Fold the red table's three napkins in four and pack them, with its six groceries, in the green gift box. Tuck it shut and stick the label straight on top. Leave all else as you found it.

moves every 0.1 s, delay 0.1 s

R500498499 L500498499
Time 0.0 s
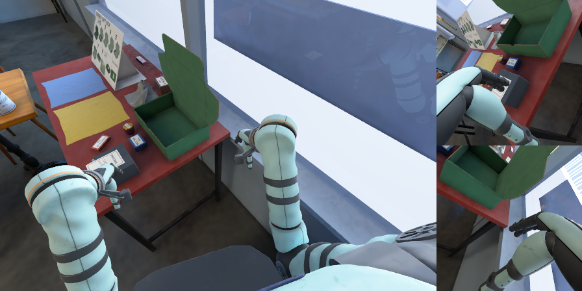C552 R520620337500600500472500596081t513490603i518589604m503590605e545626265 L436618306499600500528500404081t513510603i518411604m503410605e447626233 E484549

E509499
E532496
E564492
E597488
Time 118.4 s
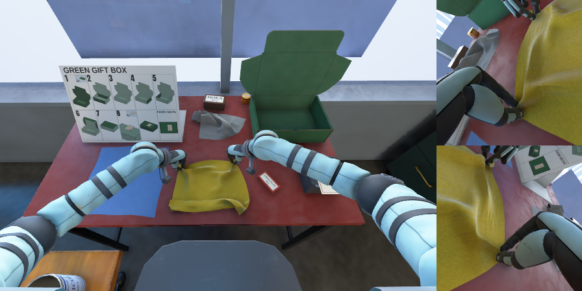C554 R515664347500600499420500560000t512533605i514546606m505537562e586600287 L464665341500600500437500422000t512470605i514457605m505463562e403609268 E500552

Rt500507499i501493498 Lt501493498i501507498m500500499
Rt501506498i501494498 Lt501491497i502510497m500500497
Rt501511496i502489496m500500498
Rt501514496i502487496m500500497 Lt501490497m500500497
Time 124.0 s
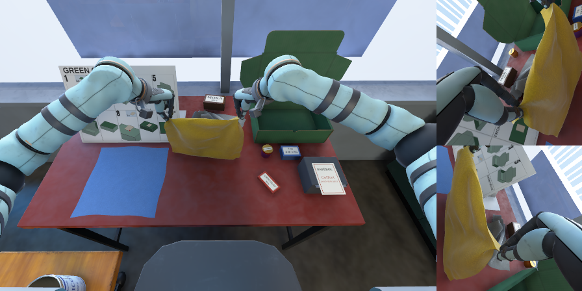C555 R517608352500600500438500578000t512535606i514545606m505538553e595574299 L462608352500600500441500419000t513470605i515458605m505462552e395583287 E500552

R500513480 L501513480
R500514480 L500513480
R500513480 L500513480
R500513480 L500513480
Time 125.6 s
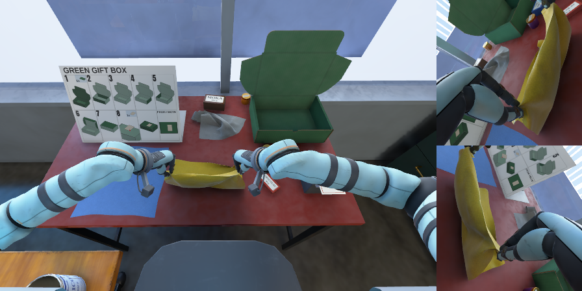C554 R517635319500600500438500578000t512535606i514545606m505538553e603593282 L462635319500600500441500419000t513470605i515458605m505462552e387599261 E500552

R500514481 L500514481
R500514481 L500514481
R500514481 L500514481
R500513482 L500514481
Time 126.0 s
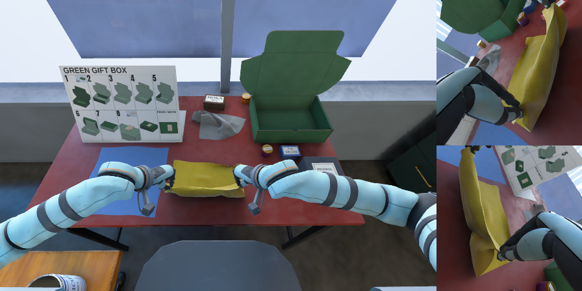C554 R517642311500600500438500578000t512535606i514545606m505538553e604598275 L462642311500600500441500419000t513470605i515458605m505462552e386602254 E500552

R500510485 L501511485
R500507488 L501507489
R500503494 L500503494
R501501498
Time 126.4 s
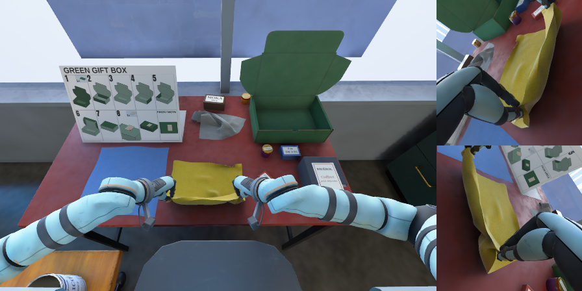C554 R517646306500600500438500578000t512535606i514545606m505538553e604602271 L462646305500600500441500419000t513470605i515458605m505462552e386604247 E500552

hold
hold
R500496502 L500496502
R500493505 L500494506
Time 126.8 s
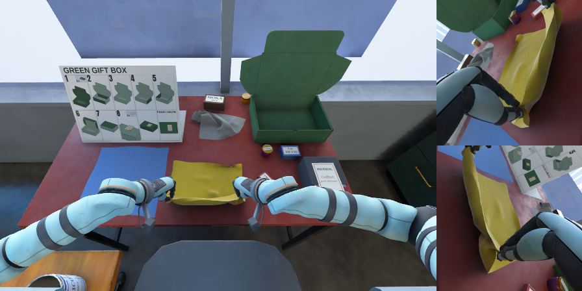C554 R517646306500600499438500578000t512535606i514545606m505538553e604602270 L462646305500600500441500419000t513470605i515458605m505462552e386604247 E500552

R500491509 L500492511
R500491512 L500490514500501500500
R500492513 L500491515
R501493513 L500492515501501500500
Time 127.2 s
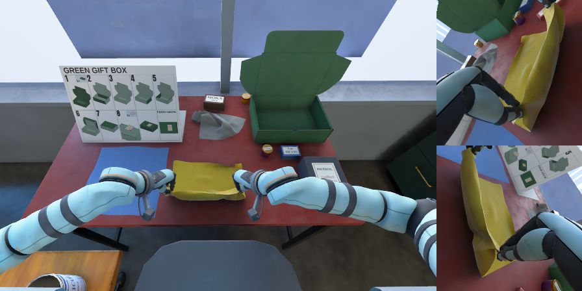C554 R517643310500600499438500578000t512535606i514545606m505538553e604600273 L462643311500600500441500420000t513470605i515458605m505462552e386603252 E500552

R501493513 L500494514501502500500
R500495513 L500495514
R500498513 L500497515500501500500
R500499513 L500499515500502500500
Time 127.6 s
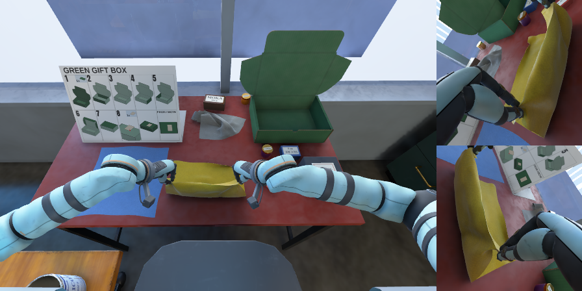C554 R517641316500600499438500578000t512535606i514545606m505538553e603598277 L462642317500600500439500421000t513470605i515458605m505462552e387601257 E500552

R500501514 L500501516500502500500
R500502514501499500500 L500503516500502500500
R500503514 L499504516500502500500
R500505514500499500500 L500504516501502500500
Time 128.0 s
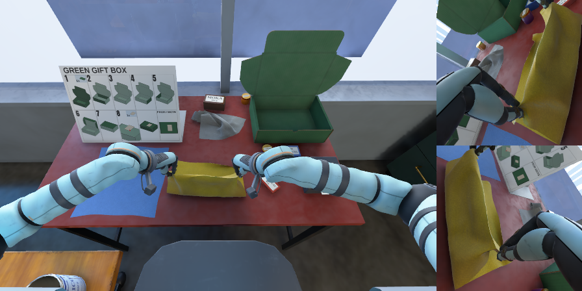C554 R517642322500600500438500578000t512535606i514545606m505538553e602596279 L462643324500600500437500423000t513470605i515458605m505462552e388600262 E500552

R500506513500499500500 L500505515501502500500
R501506512500499500500 L500505514500502500500e507502507
R501506512500499500500 L500506513500502500500
R500506511 L500506512
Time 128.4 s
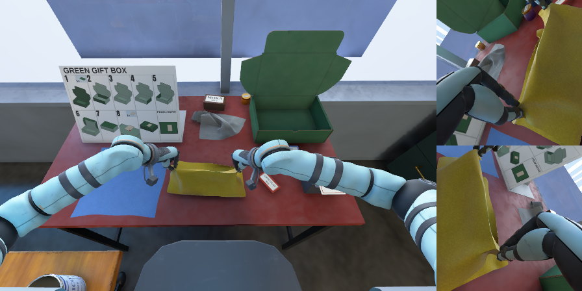C554 R517646329500600499436501577000t512535606i514545606m505538553e600596282 L462646332500600500434500425000t513470605i515458605m505462552e391600266 E500552

R500507510501499501500 L500508511501501500500
R500509510 L500509511501502500500
R500510510500499500500 L500510511500502500500
R500511510 L500510510
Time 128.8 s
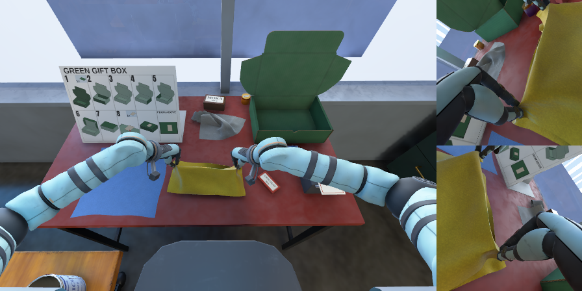C554 R517650334499600500435500576000t512535606i514545606m505538553e598596283 L461650337500600500432500426000t513470605i515458605m505462552e393601269 E500552

R500512509500499500500 L500512509500501500500
R500513508 L500513509
R500514507501499500500 L500513508501501500500
R500514507 L501514507501502500500
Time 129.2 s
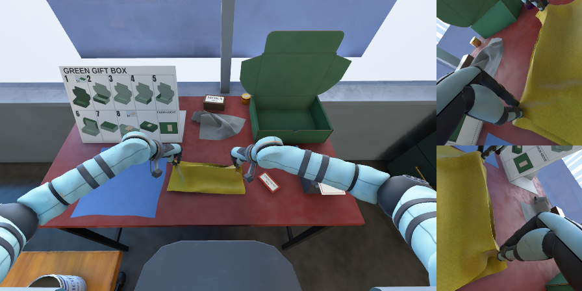C554 R517657338500600499434500575000t512535606i514545606m505538553e595597284 L461657342500600500431500428000t513470605i515458605m505462552e396602272 E500552

R500511505500499500500 L501512506
R501508503 L500508504
R500503501 L500503501
R500500500
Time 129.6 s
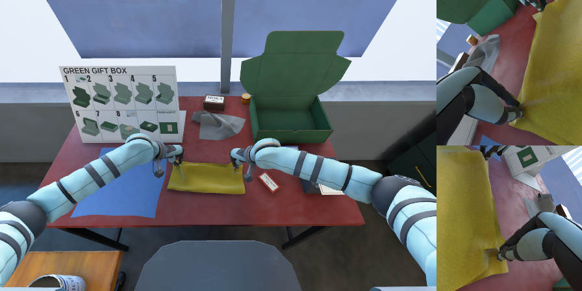C554 R517661341500600499433500574000t512535606i514545606m505538553e592598285 L461662345500600500430500429000t513470605i515458605m505462552e399603273 E500552

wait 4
Rt502509497i502489496m500500501 Lt500492497i500507497m500501501
Rt501498499i500500499m500498503 Lt500500499i499496500m500501504
Rt501487499i499511499m500500506 Lt500509499i498486500m500502507
Rt501485499i499514499m500499509 L500499498t500512500i498483500m500500506
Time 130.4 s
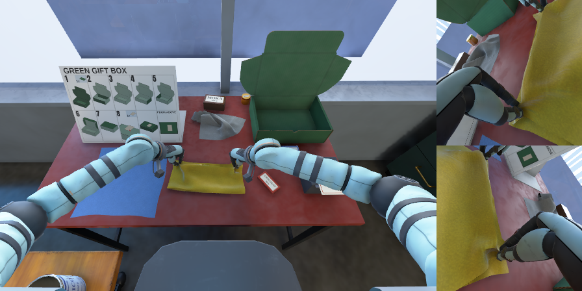C554 R517662341500600499433500574000t512535606i514545606m505537554e592598285 L461662345500600500430500429000t512469605i514457605m506463553e400603273 E500552

Rt500485499i498515500
Rt500491499i499508500 Li499492500m500499503
Rt500496500 Lt500502500
Rt500499500
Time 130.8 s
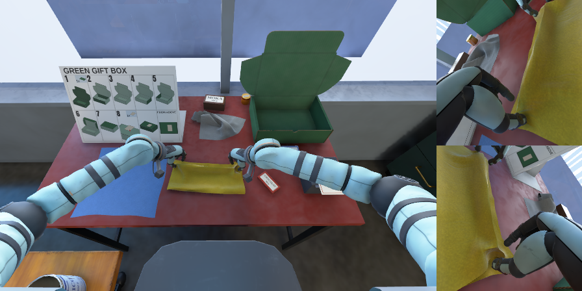C554 R517662341500600499433500574014t513521605i513559605m505536562e592598285 L461662344500600500430500429015t512480604i513442605m506463559e399603273 E500552

Lm500500501
hold
R500499498
R501499498 Lm500501501
R501499498 L499499498
R501499498
